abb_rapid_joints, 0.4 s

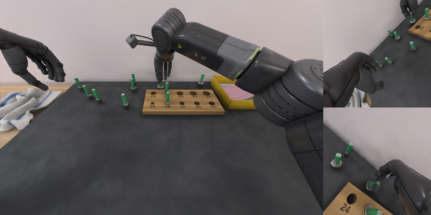R joints 127 7 -86 60 -107 77 -133, 721 11 65, 0 0 -100, 99 12 0, 8, tips 15 35 125, 21 59 125, 4 58 125, -13 53 122, -28 56 109. L joints 139 64 -78 102 93 -91 28, 543 311 152, 0 0 -100, -98 20 0, 31, tips 15 -24 124, 21 -70 125, 4 -70 126, -13 -70 122, -28 -73 109. Torso joints 73. Base. Head 0 22. Camera 274 2 305, 73 0 -68, 0 -100 0
T_ROB_R: MoveAbsJ [126.8,7.3,-85.7,59.7,-106.6,77.1,-133.0], vmax, fine, tool0;
T_ROB_R: g_MoveTo 8.3;
T_ROB_R: Set_thumb [15.2,35.1,124.6];
T_ROB_R: Set_index [21.4,58.9,125.0];
T_ROB_R: Set_middle [4.4,57.8,125.5];
T_ROB_R: Set_ring [-12.9,52.5,122.0];
T_ROB_R: Set_little [-27.6,56.4,109.1];
T_ROB_L: MoveAbsJ [139.1,64.1,-77.9,101.6,92.6,-90.9,28.1], vmax, fine, tool0;
T_ROB_L: g_MoveTo 31.5;
T_ROB_L: Set_thumb [15.1,-23.6,124.1];
T_ROB_L: Set_index [20.7,-69.8,125.2];
T_ROB_L: Set_middle [3.9,-70.3,125.7];
T_ROB_L: Set_ring [-12.5,-70.4,122.0];
T_ROB_L: Set_little [-28.0,-73.2,109.4];
Set_torso [72.6];
Set_base [0.0,0.0,0.0];
Set_head [0.1,21.8];

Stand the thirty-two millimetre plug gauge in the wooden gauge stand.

T_ROB_R: g_MoveTo 6.8;
T_ROB_R: Set_thumb [15.4,33.7,124.4];
T_ROB_R: Set_index [21.4,52.0,125.5];
T_ROB_R: Set_middle [4.4,59.2,125.1];
T_ROB_R: Set_ring [-12.8,51.0,121.9];
T_ROB_R: Set_little [-27.7,53.0,109.1];
T_ROB_L: g_MoveTo 31.1;
T_ROB_L: Set_thumb [15.3,-23.6,123.9];
T_ROB_L: Set_index [20.7,-69.2,125.1];
T_ROB_L: Set_ring [-12.6,-70.9,122.0];
T_ROB_L: Set_little [-27.9,-73.0,109.4];
Set_base [-0.1,0.0,0.0];
Set_head [0.0,21.9];
